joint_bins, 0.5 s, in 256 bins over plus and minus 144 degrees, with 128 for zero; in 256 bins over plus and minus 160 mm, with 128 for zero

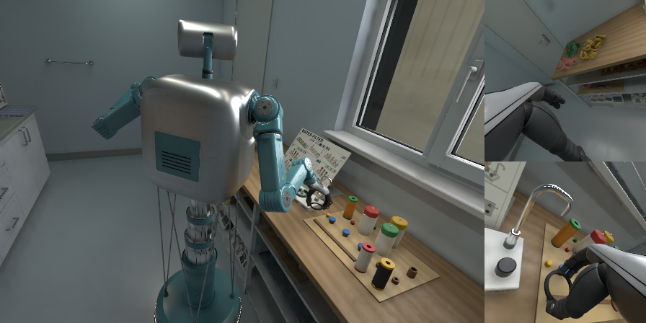R joints -25 17 18 123 -11 -85 68, 246 -474 85, 0 -1 -100, 25 -97 0, 53, tips 15 12 124, 23 81 126, 6 80 125. L joints -22 47 46 125 62 -83 1, 329 482 281, 0 0 -100, -100 0 0, 96, tips 15 12 123, 21 -106 124, 4 -106 125. Torso joints 428. Base. Camera -800 -471 741, 85 31 -43, 38 -92 8

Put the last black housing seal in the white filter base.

139 131 119 134 129 117 119 102 128 128 128 128 128 128 128 128 128 128 128 128 128 128 128 128 255 128 128 128 128 128 128 128 128 128 128 128 128 128
